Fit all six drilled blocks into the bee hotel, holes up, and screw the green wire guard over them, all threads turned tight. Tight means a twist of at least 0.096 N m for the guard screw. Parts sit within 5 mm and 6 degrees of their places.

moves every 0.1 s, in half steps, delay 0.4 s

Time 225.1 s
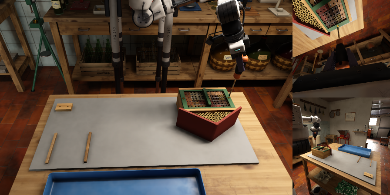C543 R597621430544589494514499599033e584577523

R395498494500520500500e499502470
R393498493500520500500e499506462
R396500492499518502500e499506458
R401502494500518500500e498508453
R413506496500516500500e495506455
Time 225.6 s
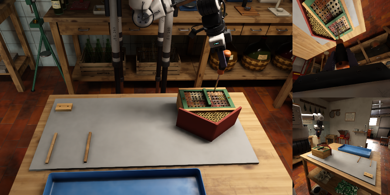C543 R577617429543590489527499596033e583574520

R442514496500512500500
R470522497
R490518499
hold
hold
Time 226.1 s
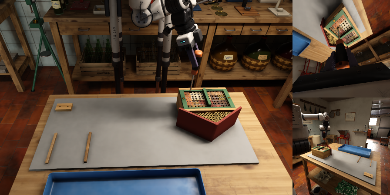C543 R551617428541589482542499591033e582575509

hold
hold
R499508502500496500500
R499516502500492500500
R500520500
R500518500500500500500
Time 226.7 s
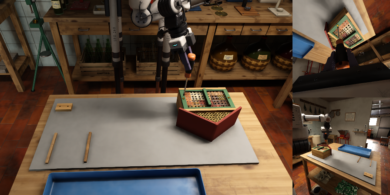C543 R547620428540590481544499590033e582576507

R500510500500512500500
R500504500500524500500
R500504500501532503500
R500502500501534503500
R498502499502534501500
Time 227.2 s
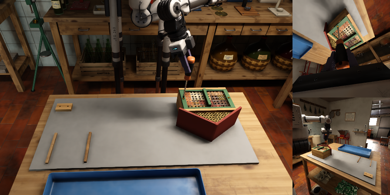C543 R547624428541589482541499591033e582577506

R498500499502532501500
R498500499502532501500
R498500499502532501500
R497500501500534500500
R497500501501532503500
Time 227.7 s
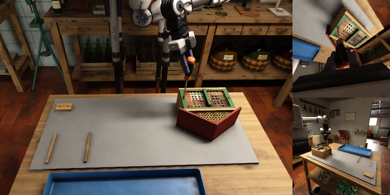C543 R547624427535589472563500578033e585581512

R500500500501522503500
R500500500502510501500
hold
hold
R497498501502496501500
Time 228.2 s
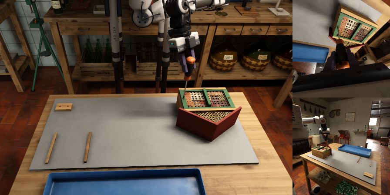C543 R547624427527589463582500558033e588587518

R499494502502492501500
R499486502502492501500
R500478500
R501468498
R500462500
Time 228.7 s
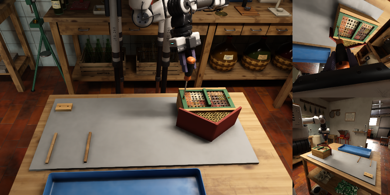C543 R547624427526589463583499556033e588587519

R500464500
R500472500
R500484500
R500494500
hold
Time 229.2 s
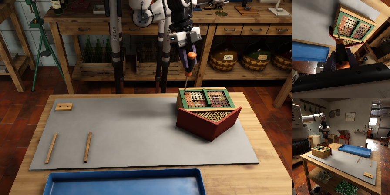C543 R547618427526590465581499559033e586583518

hold
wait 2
R496504499
R487512494501500503500
R473522487507502504500
R458534480510502507500e490488457
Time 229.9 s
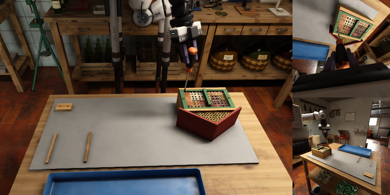C543 R547614427527590465581499559033e586582517

R444542478513502511500e482480444
R432550476517500514500e479478435
R421554477520496515500e473480420
R412558479524492518500e467484412
R401558481527488521500e462492406
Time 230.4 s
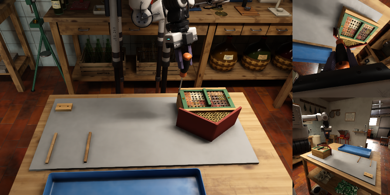C543 R541620424523592469581499558033e585581512

R392560485531482527500e455498402
R374562487537474535500e452510399
R347568492546460548500e451532396
R313576493553442565500e461566404
R307574494550432574500e479590428
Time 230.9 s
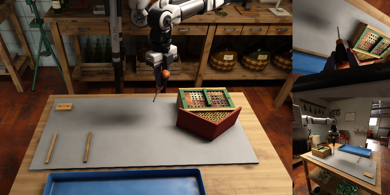C543 R519634419509599490578499563033e578577492

R330560493537436570500e496594459
R366546493523446560500e507584483
R393540493513454550500e510572495
R410538493510462543500e509562499
R425536493505468537500e503556497
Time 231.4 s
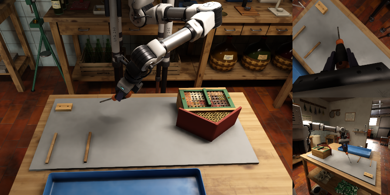C543 R477652416456587521543499590033e567588467

R436534497501474530500e499552496
R449530496499476523500e501544498
R459528497498482518500e497540497
R470524497500486515500e497530497
R477516499498490512500e495520496
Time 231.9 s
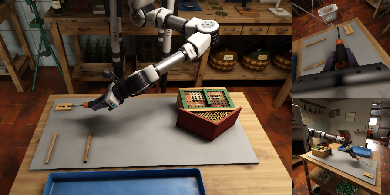C543 R452663414422561508509499600033e567605464

R487510500e500512500
hold
R500500500
hold
hold
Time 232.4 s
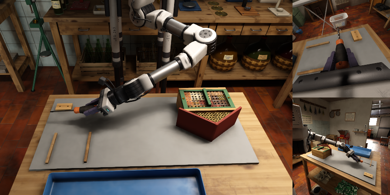C543 R444669413414550497496500600033e567614463

R500516500
R500534500
R499554502
R499562502
R499556502
R500540500
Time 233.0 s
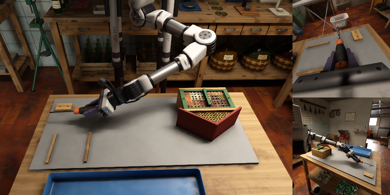C543 R443671413414550496496500600033e566615463

R500520500500498500500
hold
R500500500
hold
R500500500500500500517
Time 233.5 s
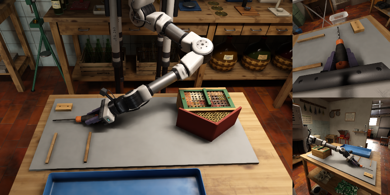C543 R443683413414550496496500600033e565624463

hold
hold
hold
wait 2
R500498500
R500486500
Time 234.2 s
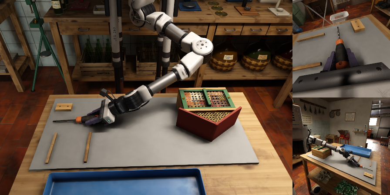C543 R443684413414550496495500600041e565625463

R501468498
R504440499
R511418499
R523404501
R535404501
R546408500
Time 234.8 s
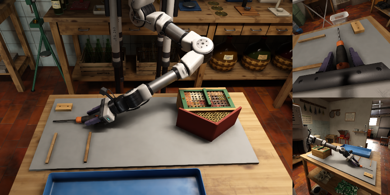C543 R443681413414550496495500600050e565623463

R546418502
R537438501
R525460502
R513480500
hold
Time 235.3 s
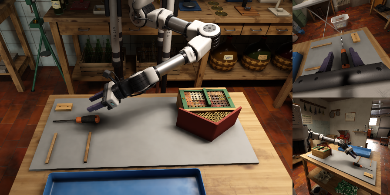C543 R450658414414550496495500600050e571609468

hold
hold
hold
hold
hold
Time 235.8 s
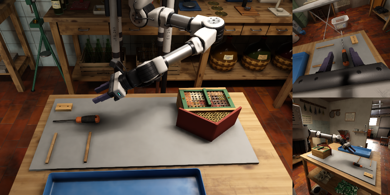C543 R456649414414550496495500600050e575605473

hold
hold
hold
hold
hold
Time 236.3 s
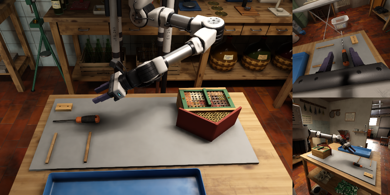C543 R456649414414550496495500600050e575605473

hold
hold
hold
hold
hold
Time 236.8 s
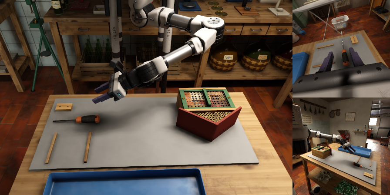C543 R456649414414550496495500600050e575605473

done
